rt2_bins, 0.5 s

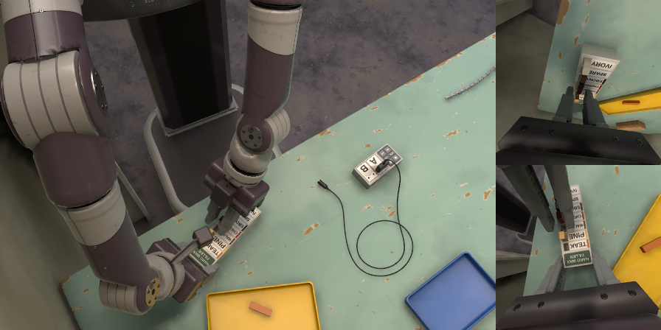R 483 -176 22, -20 42 -88, 91 42 0, 49. L 438 -117 50, 21 -46 -86, 91 42 0, 21. Camera 688 -165 861, -37 16 -92, 40 91 -1

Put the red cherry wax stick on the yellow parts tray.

0 128 128 128 128 128 128 149 128 128 129 128 128 128 255
